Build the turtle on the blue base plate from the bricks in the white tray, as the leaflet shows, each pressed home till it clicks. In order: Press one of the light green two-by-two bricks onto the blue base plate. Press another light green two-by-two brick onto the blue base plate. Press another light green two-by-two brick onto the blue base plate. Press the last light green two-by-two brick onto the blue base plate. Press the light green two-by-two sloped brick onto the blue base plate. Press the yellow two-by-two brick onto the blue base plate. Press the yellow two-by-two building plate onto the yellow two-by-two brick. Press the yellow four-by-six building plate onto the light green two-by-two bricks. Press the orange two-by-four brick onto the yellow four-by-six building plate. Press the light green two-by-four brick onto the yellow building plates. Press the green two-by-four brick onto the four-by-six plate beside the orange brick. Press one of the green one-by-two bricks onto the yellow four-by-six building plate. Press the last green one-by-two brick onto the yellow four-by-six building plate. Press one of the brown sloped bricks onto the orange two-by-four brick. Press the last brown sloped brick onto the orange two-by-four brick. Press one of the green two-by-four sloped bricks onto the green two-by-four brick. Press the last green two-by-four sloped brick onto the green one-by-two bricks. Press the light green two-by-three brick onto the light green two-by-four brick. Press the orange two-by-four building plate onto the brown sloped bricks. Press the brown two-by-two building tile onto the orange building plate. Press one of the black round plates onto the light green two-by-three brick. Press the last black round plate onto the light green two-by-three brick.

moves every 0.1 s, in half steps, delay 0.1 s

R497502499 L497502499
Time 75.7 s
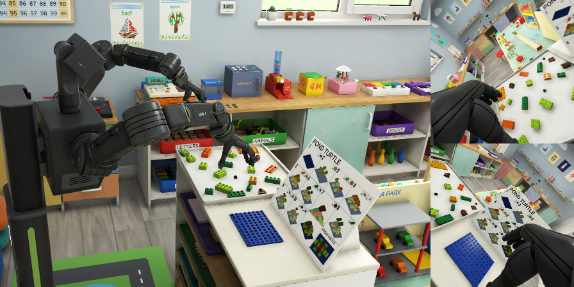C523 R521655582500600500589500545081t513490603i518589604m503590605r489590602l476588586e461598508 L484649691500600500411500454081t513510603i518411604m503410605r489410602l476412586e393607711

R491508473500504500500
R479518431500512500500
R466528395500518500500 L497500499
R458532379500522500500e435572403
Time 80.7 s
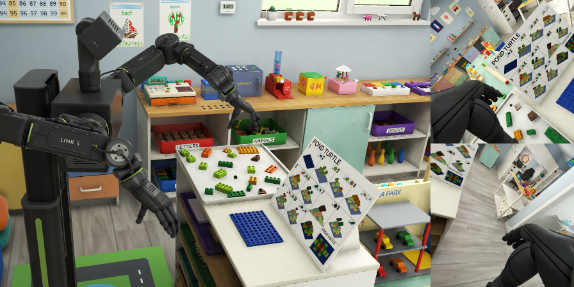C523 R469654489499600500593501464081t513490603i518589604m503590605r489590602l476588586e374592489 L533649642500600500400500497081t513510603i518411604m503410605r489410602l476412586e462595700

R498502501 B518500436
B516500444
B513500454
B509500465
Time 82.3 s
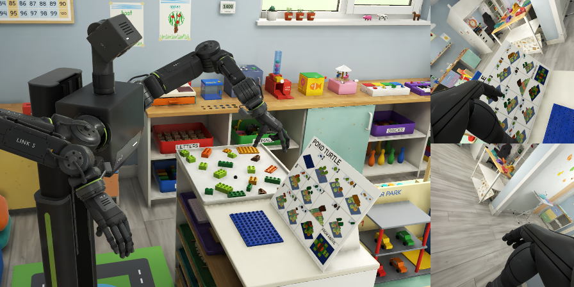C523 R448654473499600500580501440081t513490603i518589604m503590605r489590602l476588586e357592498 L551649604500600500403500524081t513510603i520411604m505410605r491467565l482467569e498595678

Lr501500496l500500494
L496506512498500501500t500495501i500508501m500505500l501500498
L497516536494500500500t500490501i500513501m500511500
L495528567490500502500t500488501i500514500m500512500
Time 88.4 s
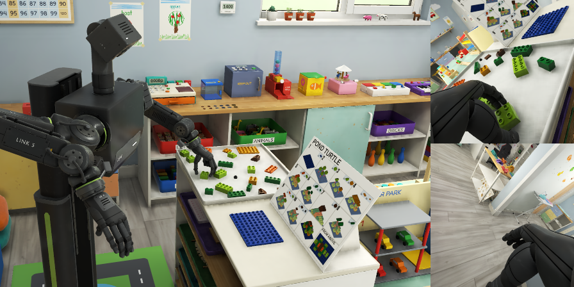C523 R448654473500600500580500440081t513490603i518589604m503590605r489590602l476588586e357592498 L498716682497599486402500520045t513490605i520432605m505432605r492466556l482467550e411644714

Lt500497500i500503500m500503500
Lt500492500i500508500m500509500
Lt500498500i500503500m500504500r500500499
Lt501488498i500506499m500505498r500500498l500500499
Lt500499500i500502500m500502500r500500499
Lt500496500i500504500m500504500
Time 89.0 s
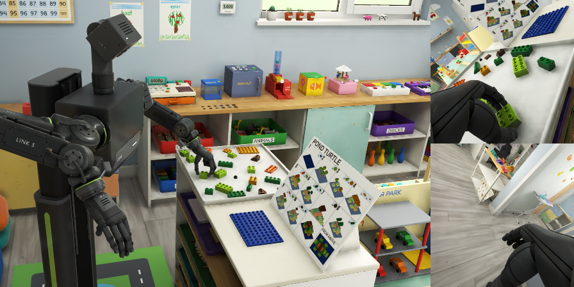C523 R448654473500600500580500440081t513490603i518589604m503590605r489590602l476588586e357592498 L498716682497599486402500520035t513485605i520437605m505437605r492466556l482467550e411644714

Lt500497500i500501500m500501500
Lt501480494i499509498m500508497r500500499l501500499
Lt503465485i498516495m499515494r500500497l501500498
Lt505461481i498520494m499519492
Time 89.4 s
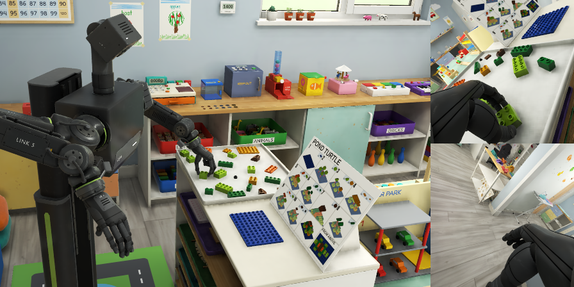C523 R448654473500600500580500440081t513490603i518589604m503590605r489590602l476588586e357592498 L498716682497599486402500520028t513480604i520439605m505440605r492466555l482467549e411644714

L500500500t505464482i498520493l501500498
L500490500t505462481i498523492m499521491r500500498l501500498
L500478500t504464482i498522493m499520492r500500498
L500460500t504467485i498520494m500518493r500500498l500500498
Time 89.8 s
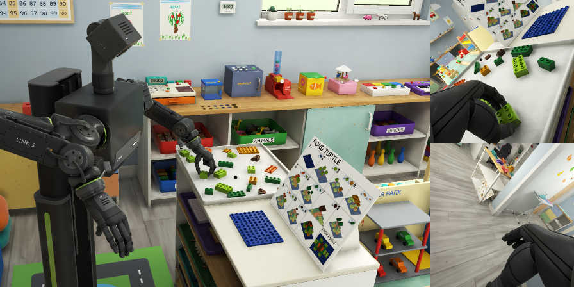C523 R448654473500600500580500440081t513490603i518589604m503590605r489590602l476588586e357592498 L498715682497599486402500520025t513478604i520440605m505440604r492466552l483467547e411644714

L500450500t503470487i498516495m501515494r500500498l500500498
L502460499t502474490i499514497m500513496r500500498
Lt502477492i499512497m499511497l500499499e488496498
Lt502479493r499499499l500499499
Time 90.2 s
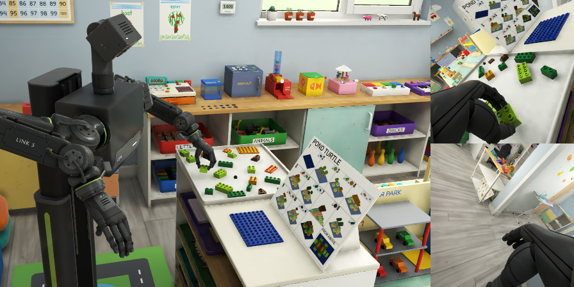C523 R448654473500600500580500440081t513490603i518589604m503590605r489590602l476588586e357592498 L497709682497599486402500520025t513479604i519440605m506441605r492467550l483467545e410640714

Lt502482494i499511497m500510496
Lt501483495i499510498m500510497r500499499l500499499
Lt501483495m500509497r500499499
L505500491500504500500t502479494i499511498m500510497r500499499
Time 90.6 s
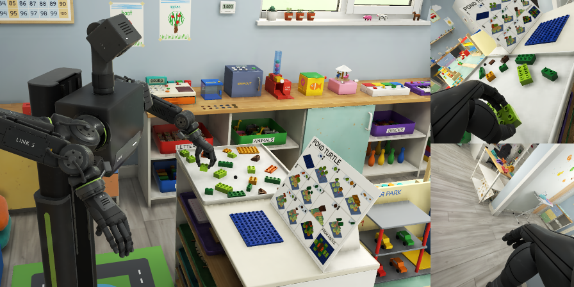C523 R448654473500600500580500440081t513490603i518589604m503590605r489590602l476588586e357592498 L498707682497599486402500520026t513479604i520440605m505440605r492466548l482466544e409641714

L516498476500510500500t502477492i499512497m499511496r500499499l500499499
L531496455500518500500t502475491i498513496m499512495r500499499
L545496436500526500500m499512496e587484527
L558496420499534498500t503473490i498514496m500513495e625464531
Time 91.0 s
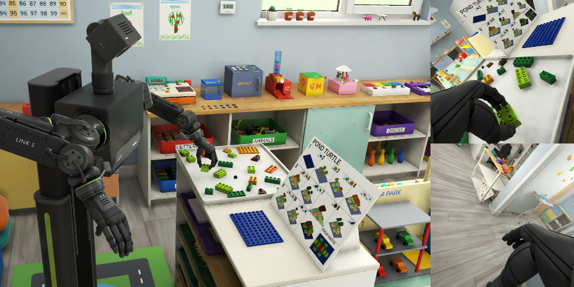C523 R448654473500600500580500440081t513490603i518589604m503590605r489590602l476588586e357592498 L500707679497599486403500525026t513479604i520441605m505441605r492465547l482465543e413641716

L566498408499540498500t503470489i499515496m500514495e656442529
L571500398499544498500t503471489e675440516
L573504393500546500500t503472489i499514496m499513495e678452497
L572504389498546501500t503475491i499513497m499512496
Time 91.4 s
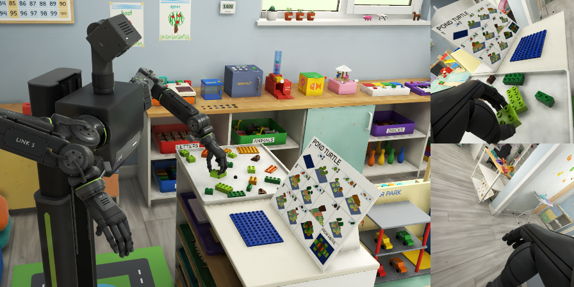C523 R448654473500600500580500440081t513490603i518589604m503590605r489590602l476588586e357592498 L509706667495599488409501542026t513479604i520441605m505441605r492464547l482465542e437633720

L572502389497544499500t502477492i499512497m500511496
L572502391497544499500t502479493i499511497m500510497
L573500393499544498500t502480494
L572500395499544498500t502481494i499510497m499509497
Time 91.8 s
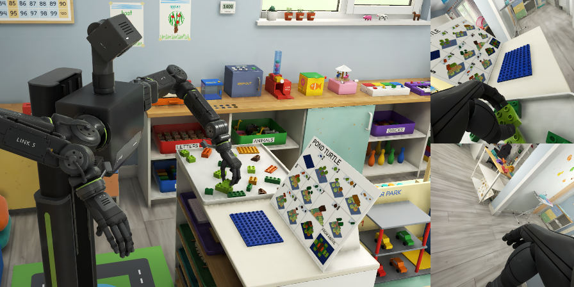C523 R448654473499600500580500440081t513490603i518589604m503590605r489590602l476588586e357592498 L522706646491599489426501567026t513479604i520440605m506441605r492464547l482465542e465629715

L572500395499544498500
L572500395499546498500t502482495i499509498
L574502395499546498500t502478493i498512497m500511496
L570506401498544496500t503474491i498513497m500512496
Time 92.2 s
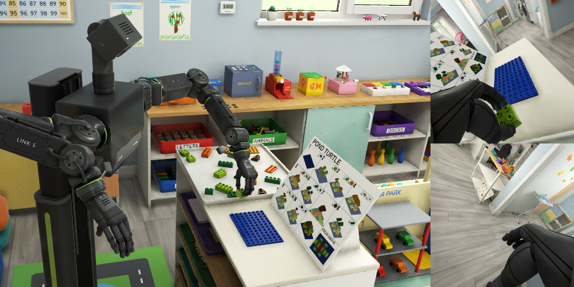C523 R448654473499600500580500440081t513490603i518589604m503590605r489590602l476588586e357592498 L535706628488599492446500584026t513479604i520440605m505440605r492464547l482465542e487629702

L564512407497540497500i498514496
L550522426497534499500t503473490m499513495
L535534449497526499500
L521536472499516498500
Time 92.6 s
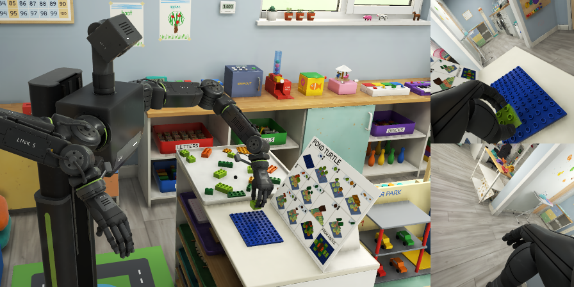C523 R448654473499600500580501440081t513490603i518589604m503590605r489590602l476588586e357592498 L546708612486599494468502595026t513479604i519440605m505441605r492464547l482465542e500636686

hold
hold
L498504501
Lt502475491m500512496
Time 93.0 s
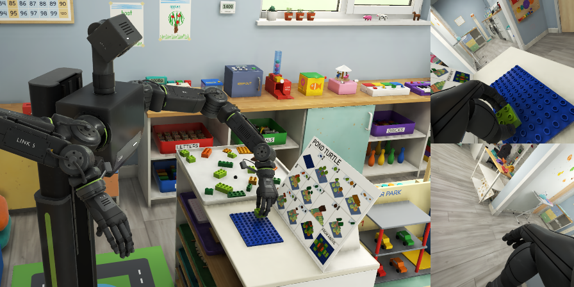C523 R448654473499600500580501440081t513490603i518589604m503590605r489590602l476588586e357592498 L549713608486599494475502597026t513479604i519440605m505441605r492464547l482465542e503640680

hold
Li499513496
hold
L499500503t502476492i499512497m500511496
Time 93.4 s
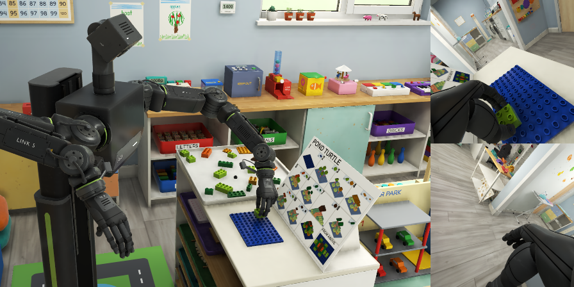C523 R448654473499600500580501440081t513490603i518589604m503590605r489590602l476588586e357592498 L548713608487599494475502597026t513479604i519441605m505441605r492464547l482465542e503640680

L500500504
Lt502475491i499513497
L499500503m499512496
hold
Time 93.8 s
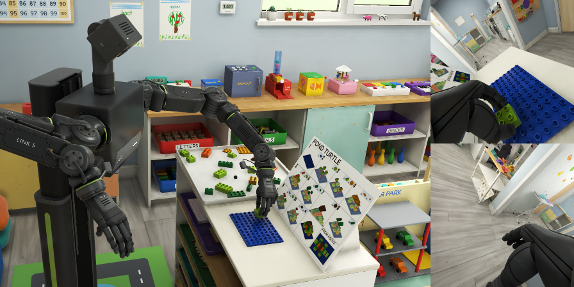C523 R448654473499600500580501440081t513490603i518589604m503590605r489590602l476588586e357592498 L549713608487599494475502597026t513479604i519440605m506441605r492464547l482465542e502640681

Lt502476492m499511496
hold
L498502501t502478493i499512497
L497508499500502500500
L497512499501502502500
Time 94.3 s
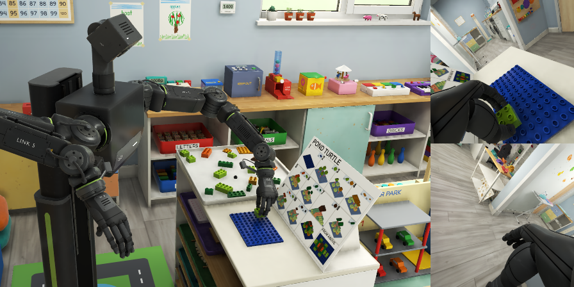C523 R448654473499600500580501440081t513490603i518589604m503590605r489590602l476588586e357592498 L548712609487599494475502597026t513479604i519440605m505441605r492464547l482465542e502640681

L499512498
L499508498
L497506499
L498506501
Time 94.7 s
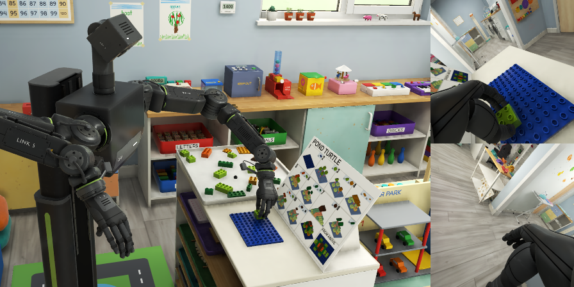C523 R448654473499600500580501440081t513490603i518589604m503590605r489590602l476588586e357592498 L548714608486599495476501597026t513479604i520440605m505441605r492464547l482465542e503641680

L498508501
L499508503
hold
hold
